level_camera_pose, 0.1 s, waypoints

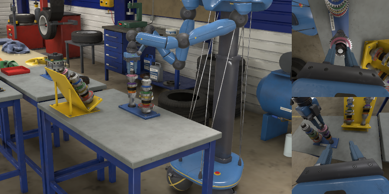R -66 483 2607, -44 59 -68, -84 0 55, 55. L -82 564 2359, 0 100 0, -92 0 -38, 31. Base. Camera 815, 0 30 95, 100 -1 0
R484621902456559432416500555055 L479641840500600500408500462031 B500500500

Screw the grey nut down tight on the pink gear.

L479641839500600500400500505000
